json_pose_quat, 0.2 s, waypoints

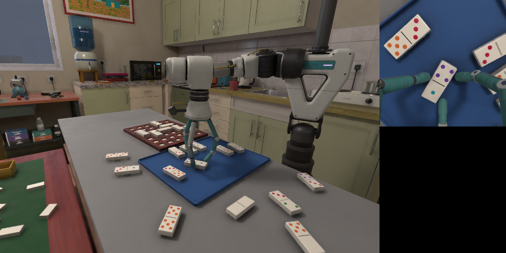R 527 -284 27, 0 0 -100, -98 -18 0, 48, tips 0 -31 199, 26 15 200, -26 15 199. Base. Camera 1035 11 330, -80 -52 -30, -55 84 2
{"arm": {"position": [0.527, -0.284, 0.027], "rotation": [0.002, 0.769, -0.639, 0.000], "gripper": 0.048, "thumb": [0.000, -0.031, 0.199], "index": [0.026, 0.015, 0.200], "middle": [-0.026, 0.015, 0.199]}, "base": [0.000, 0.000, 0.000]}

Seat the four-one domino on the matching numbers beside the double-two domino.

{"arm": {"position": [0.528, -0.284, 0.023], "rotation": [0.001, 0.765, -0.644, 0.001], "index": [0.025, 0.015, 0.199], "middle": [-0.024, 0.014, 0.198]}, "base": [0.000, 0.001, 0.000]}
